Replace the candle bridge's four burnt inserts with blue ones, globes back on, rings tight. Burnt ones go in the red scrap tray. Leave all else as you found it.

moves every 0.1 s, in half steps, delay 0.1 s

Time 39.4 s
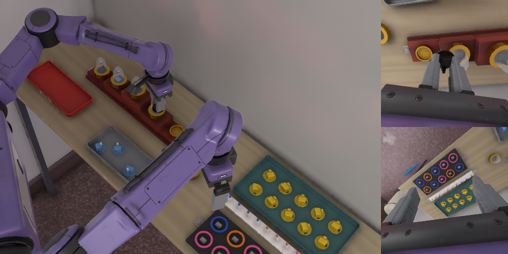C553 R521725384500600500465500594094e462692329 L486791495501600500453500588020e405735518

L365508552501554502500
L365518552501554504500
L367526551501554504500
L369532550501554504500
L371538550501554502500
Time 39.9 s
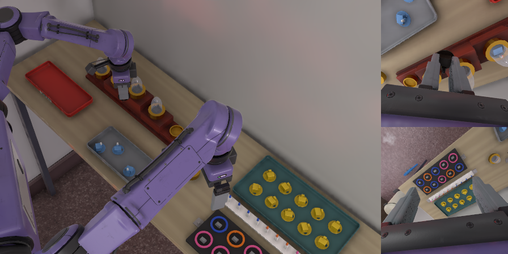C553 R521725384500600500465500594094e462692329 L459792506501600500490500600020e377743525

L371542550501554502500
L371548550501554502500
L374552547501554502500
L382556544499548503500
L395558540501538504500
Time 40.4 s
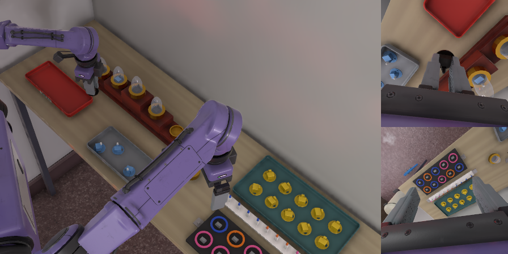C553 R521725384500600500465500594094e462692329 L432801516501600500529499596020e348754520

L420558531501526504500
L444554521501518502500
L470538510
hold
hold
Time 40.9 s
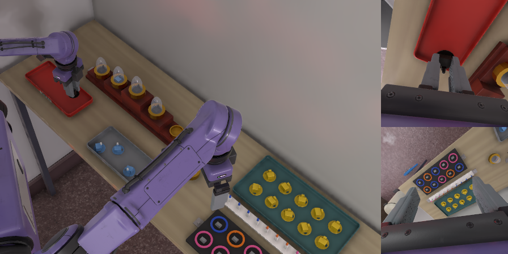C553 R521725384500600500465500594094e462692329 L416813523500600500548500588020e333761510

hold
hold
L498518501
L498534501
L498544501
L500542500
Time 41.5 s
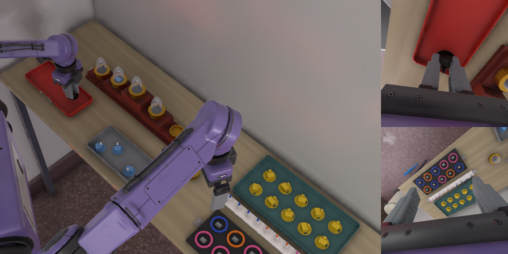C553 R521725384500600500465500594094e462692329 L415816523500600500548500588020e332761510

L500536500
L500528500500500500510
L500516500500500500509
hold
hold
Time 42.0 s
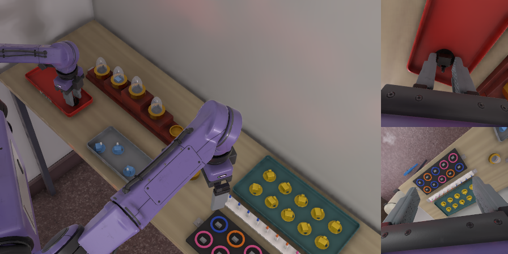C553 R521725384500600500465500594094e462692329 L415823523500600500548500588029e332761510

hold
hold
L500480500
L500458500
L503428497500506500500
L509408489500512500500
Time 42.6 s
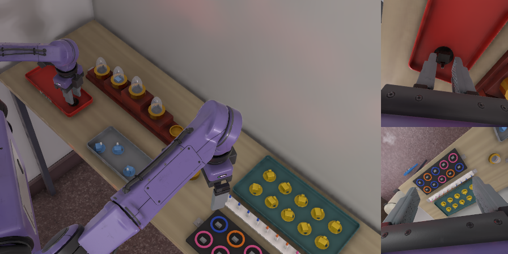C553 R521725385500600500465500594094e462692329 L415819523500600500548500588029e332761510

L525398473500526500500
L542400454500538500500
L560418433500548500500
L574438418500552500492
L582464407500552500500
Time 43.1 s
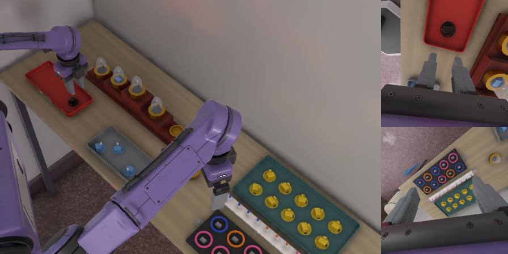C553 R521725384500600500465500594094e462692329 L422800515500600500567500574027e338757514

L588482403500552500500
L589500400500552500500
L589512400500552500500
L588524403500550500500
L584534406498550501500
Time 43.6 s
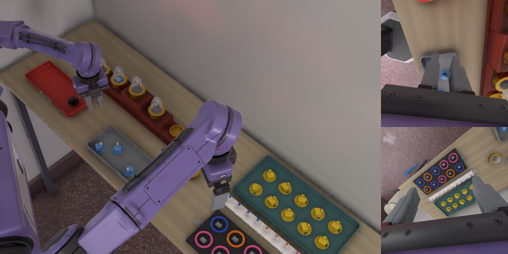C553 R521725384500600500465500594094e462692329 L441797494500600501590500544021e360749524

L578542412497544499500
L569546422497538499500e607494498
L552550442499528498500
L535550461499518498500
L519538481
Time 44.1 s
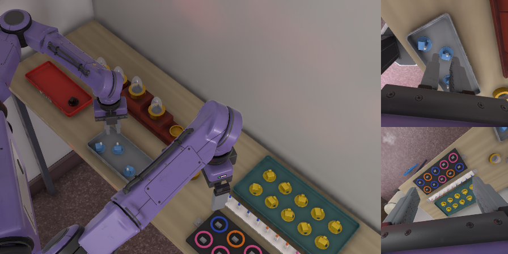C553 R522725384500600500465500594094e462692329 L455806478499600501599501516021e385744525

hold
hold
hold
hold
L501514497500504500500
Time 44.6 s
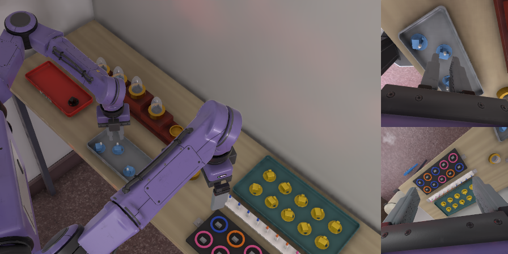C553 R521725384500600500465500594094e462692329 L457810476500600500599500514021e389745524

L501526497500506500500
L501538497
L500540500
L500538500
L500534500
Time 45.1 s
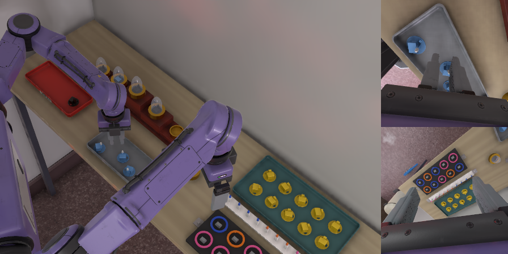C553 R521725384500600500465500594094e462692329 L457816476500600500599500511021e390747524

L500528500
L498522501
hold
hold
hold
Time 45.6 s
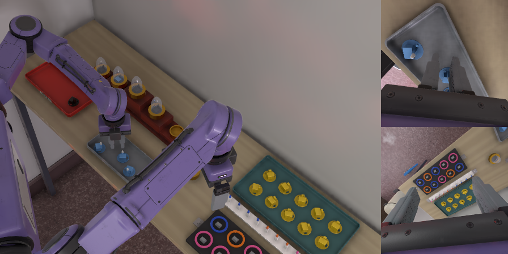C553 R521725384500600500465500594094e462692329 L457821476500600500599500512021e390749524

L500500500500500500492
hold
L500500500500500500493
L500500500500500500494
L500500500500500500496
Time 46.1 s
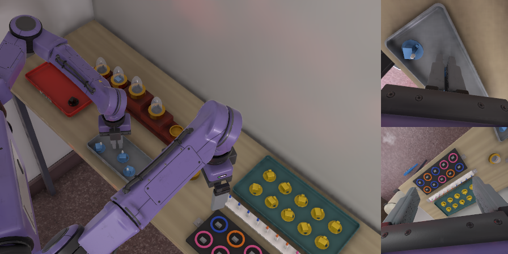C553 R521725384500600500465500594094e462692329 L457821476500600500599500512004e390749524

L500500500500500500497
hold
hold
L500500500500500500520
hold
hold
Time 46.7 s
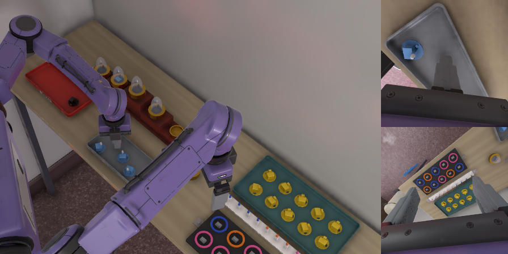C553 R521725384500600500465500594094e462692329 L457821476500600500599500512000e390749524

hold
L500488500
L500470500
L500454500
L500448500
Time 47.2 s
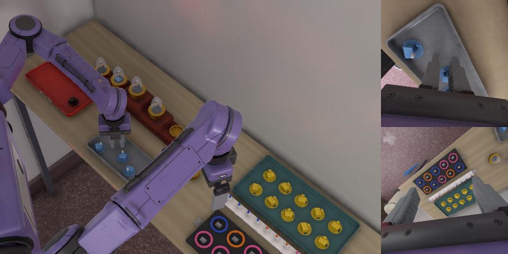C553 R521725384500600500465500594094e462692329 L457819476500600500599500512020e390748524

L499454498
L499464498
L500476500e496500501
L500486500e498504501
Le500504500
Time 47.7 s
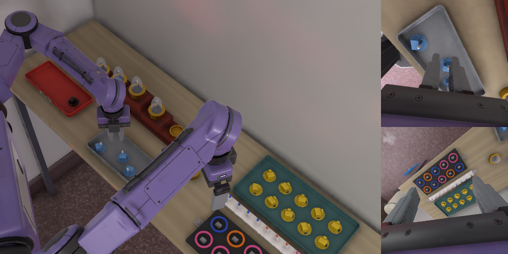C553 R521725384500600500465500594094e462692329 L457810476500600500599500512020e389745524

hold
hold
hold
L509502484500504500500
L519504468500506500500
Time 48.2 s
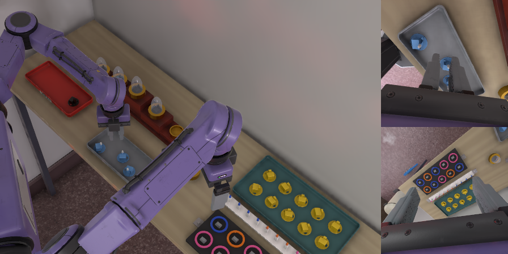C553 R521725384500600500465500594094e462693329 L457810476500600500599500512020e389746524

L526508458500506500500
L526512458500506500500
L518510471
L508506485
hold
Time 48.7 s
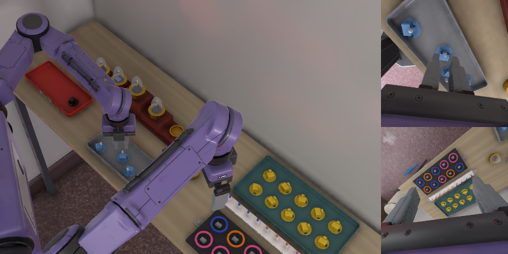C553 R522725384500600500465500594094e462693329 L461812469499600500600501507020e398745522

hold
L500500500
hold
L502506499
L500520500
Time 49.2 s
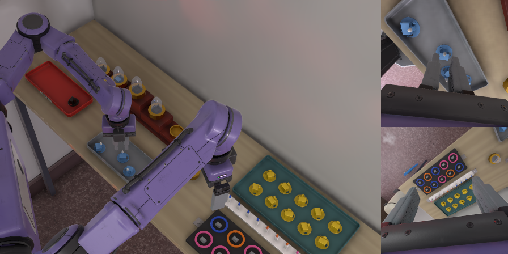C553 R521725384500600500465500594094e462693329 L461812468500600500600500507020e398745522

L500530500500498500500
L498534501
L500532500
L500530500
L500524500
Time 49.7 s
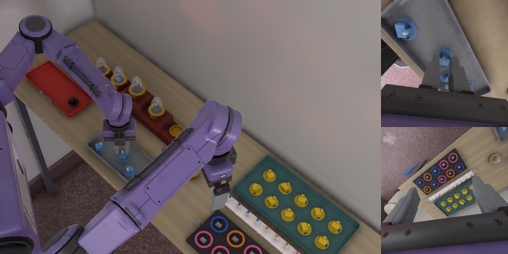C553 R521725384500600500465500594094e462693329 L461818468500600500600500508020e399747522

L500520500e499516503
L500512500
hold
hold
hold
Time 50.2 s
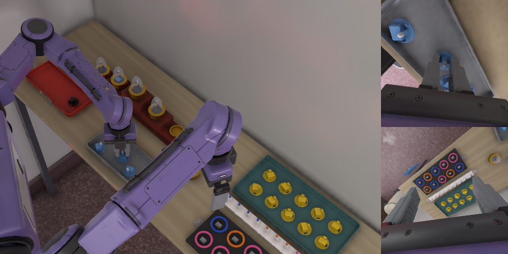C553 R521725384500600500465500594094e462692329 L462821468500600500600500508020e399749522

L500500500500500500492
hold
L498500501500500500495
hold
L500500500500500500497
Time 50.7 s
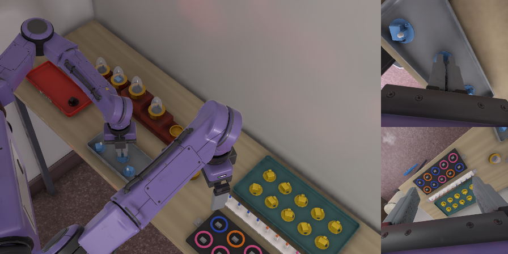C553 R521725384500600500465500594094e462692329 L461821468500600500600500508007e399749522

L500500500
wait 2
L500482500
L502462499500498500500
L513446506500486500500
L530442513500470500500
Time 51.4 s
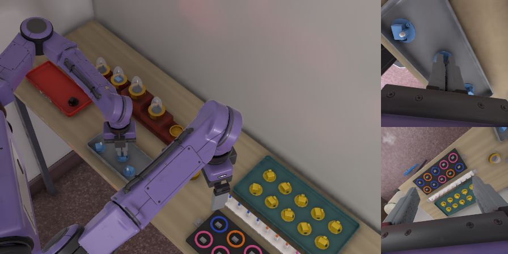C553 R521725384500600500465500594094e462692329 L462819469500600500600500508007e399748522

L555444526500436500500
L580446536500406500500e535466484
L598450545500384500500e549464475
L608456550499374498500e554468471
L613466553499370498500e562470464
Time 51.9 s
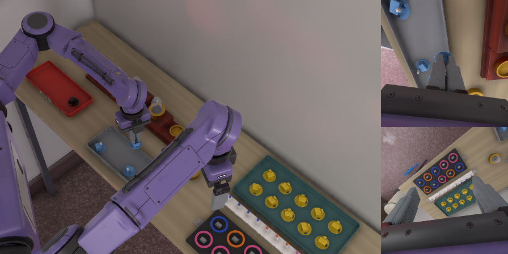C553 R521725384500600500465500594094e462692329 L474807474499600500584501554007e404741519

L613474553499372498500e566472459
L605484549502386499500e565478455
L593496543502402499500e561488456
L568516532501430497500
L546534523501456497500
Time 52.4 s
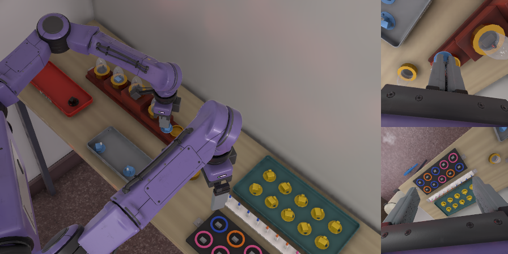C553 R521725384500600500465500594094e462692329 L496802485499600500512500599007e418735510

L523544513
L508544506
L503530501
L499516498500500500500
hold
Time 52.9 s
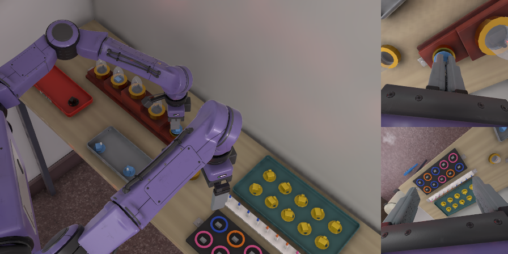C553 R521725385500600500465500594094e462692329 L502809487500600500492500600007e423738507

hold
hold
L498502501
L499506503
L499508503
L500510500
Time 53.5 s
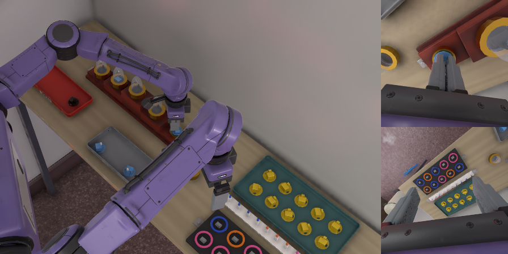C553 R521725384500600500465500594094e462692329 L502810487500600500492500600007e423738507

hold
hold
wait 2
L500506500
L500512500
L500512500
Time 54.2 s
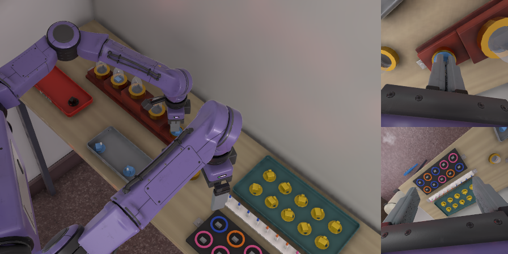C553 R521725384500600500465500594094e462692329 L502811487500600500492500600007e423739507

L500506500500500500511
hold
hold
hold
L500496500
L500480500
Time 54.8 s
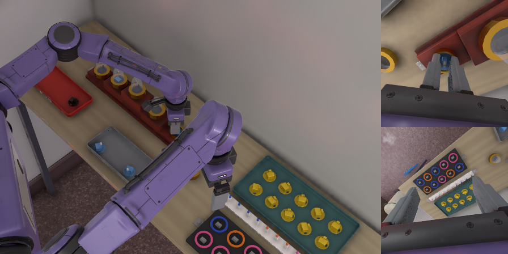C553 R521725384500600500465500594094e462692329 L502813487500600500492500600018e423740507

L500456500500496500500e494488502
L503430491500474500500
L511416475500446500500
L523422448500416500500
L533442423500396500529e538450445
